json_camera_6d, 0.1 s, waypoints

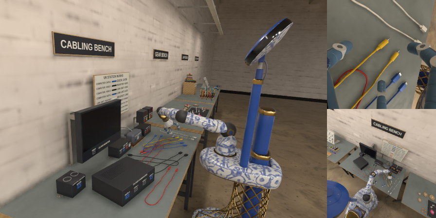R 90 212 1796, 45 78 44, 77 -8 -64, 101, tips 0 -62 147, 49 29 147, -49 29 147. Base. Camera 702, 6 -97 -24
{"arm": {"position": [0.090, 0.212, 1.796], "rotation": [0.458, -0.623, 0.634, 0.767, -0.083, -0.636], "gripper": 0.101, "thumb": [0.000, -0.062, 0.147], "index": [0.049, 0.029, 0.147], "middle": [-0.049, 0.029, 0.147]}, "base": [0.000, 0.000, 0.000]}

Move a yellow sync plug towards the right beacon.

{"arm": {"position": [0.092, 0.219, 1.799], "rotation": [0.456, -0.618, 0.640, 0.776, -0.076, -0.627], "gripper": 0.076, "thumb": [0.000, -0.052, 0.147], "index": [0.036, 0.021, 0.145], "middle": [-0.036, 0.021, 0.145]}, "base": [0.000, 0.000, 0.000]}
